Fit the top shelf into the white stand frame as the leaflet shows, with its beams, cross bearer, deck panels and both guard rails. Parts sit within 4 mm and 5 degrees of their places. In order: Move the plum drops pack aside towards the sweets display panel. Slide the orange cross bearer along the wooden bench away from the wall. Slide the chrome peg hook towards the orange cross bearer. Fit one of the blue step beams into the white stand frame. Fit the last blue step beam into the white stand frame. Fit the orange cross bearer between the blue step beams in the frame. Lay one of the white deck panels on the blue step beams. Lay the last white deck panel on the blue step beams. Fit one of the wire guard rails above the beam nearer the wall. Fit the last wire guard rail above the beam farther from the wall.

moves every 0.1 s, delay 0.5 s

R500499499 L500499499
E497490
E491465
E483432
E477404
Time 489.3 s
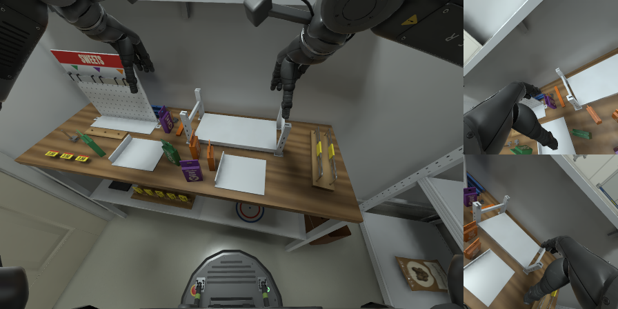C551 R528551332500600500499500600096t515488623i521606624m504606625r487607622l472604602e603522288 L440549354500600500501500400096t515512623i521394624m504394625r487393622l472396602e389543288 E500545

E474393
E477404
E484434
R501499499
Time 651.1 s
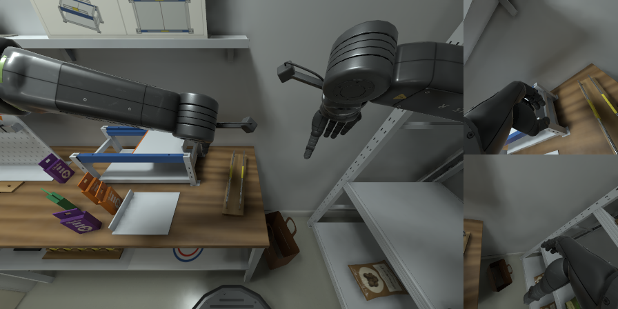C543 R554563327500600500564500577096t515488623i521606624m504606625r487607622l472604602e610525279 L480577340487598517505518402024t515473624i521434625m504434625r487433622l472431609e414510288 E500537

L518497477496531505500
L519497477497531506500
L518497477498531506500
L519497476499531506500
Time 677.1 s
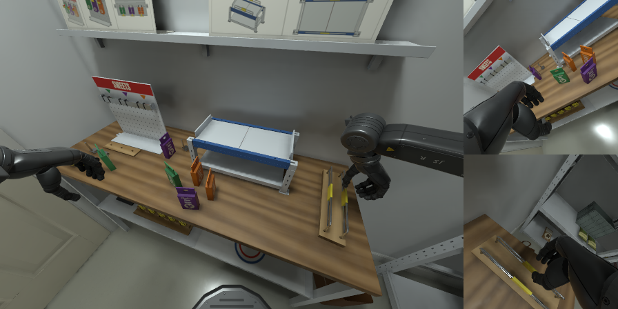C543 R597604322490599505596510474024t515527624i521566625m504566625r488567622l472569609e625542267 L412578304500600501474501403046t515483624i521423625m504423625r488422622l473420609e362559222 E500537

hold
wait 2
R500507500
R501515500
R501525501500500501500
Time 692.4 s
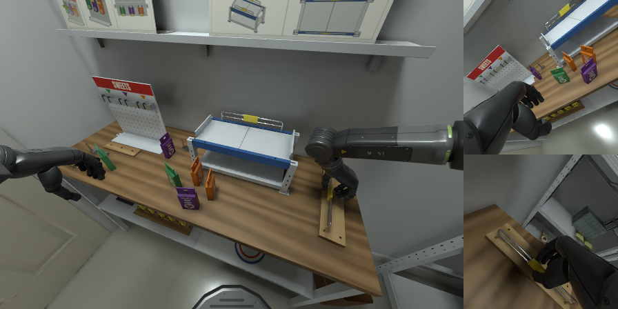C543 R587616328501600499597499474019t515531624i521565626m504565625r487565622l473567609e610535284 L412578305500600500474500403046t515483624i521423625m504423625r488422622l473420609e362559223 E500537

Rt500505500i500494500m500495500r500494500l500494500
Rt500505500i500494500m500495500r500494500l500494500
Rt500505500m500495500r500494500l500494500
Rt500500499i500499499m500495500r500495500l500495500
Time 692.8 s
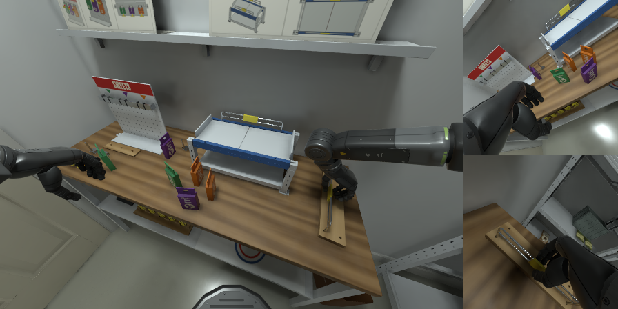C543 R587617327501600499597499474015t515532625i521562626m504563625r487563622l473564609e610535284 L412578305500600500474500403046t515483624i521423625m504423625r488422622l473420609e362559223 E500537

Rm500495500
Rt500508497i499494498m500500499r500496500l500496500
Rt500514497i499492498
Rt501517496i499491498m500500499
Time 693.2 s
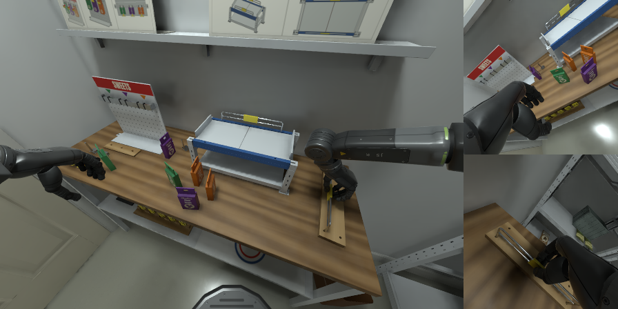C543 R587617327501600499597499474004t515537625i521556626m504556625r487555622l472557610e610535284 L412578305500600500474500403046t515483624i521423625m504423625r488422622l473420609e362559223 E500537

R500495500t501515496i499490497m500498499r501497499
R501490500r501496498
R501482500t501513495
R501477499e502487493
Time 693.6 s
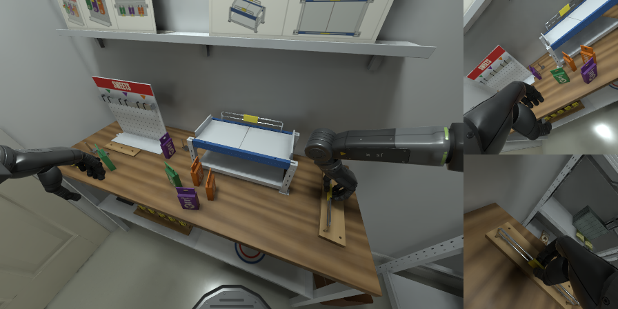C543 R587617327501600499597499474002t515537624i521556626m504553625r487550622l472552610e610535284 L412578305500600500474500403046t515483624i521423625m504423625r488422622l473420609e362559223 E500537

R500478499
R500484499
R500492500
hold
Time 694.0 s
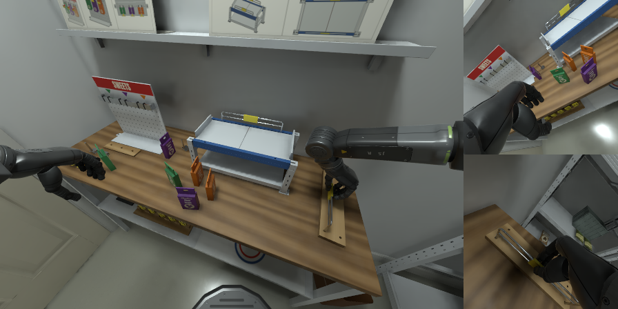C543 R587615328501600499597499474001t515539625i521556627m504554625r487550623l472550610e611534284 L412578305500600500474500403046t515483624i521423625m504423625r488422622l473420609e362559223 E500537

hold
hold
hold
hold
